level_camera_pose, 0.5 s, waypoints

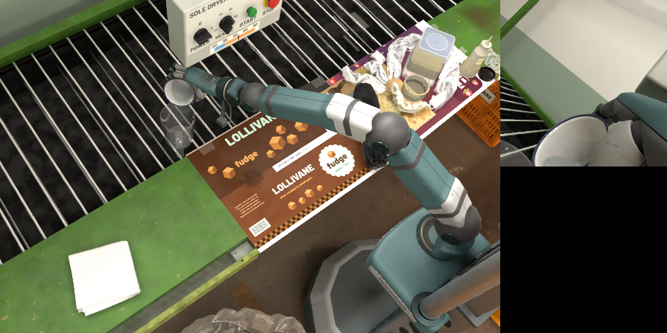R -96 1232 877, -54 80 26, -68 -60 42, 74, tips 16 0 125, 21 89 125, 4 90 125. Camera 1389, 7 89 46, 100 -8 0
R476808469446580526432440542074t500500500i500500500m500500500

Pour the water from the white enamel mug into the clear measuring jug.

R474808467447576537427437527060t499524500i500483499m500491499
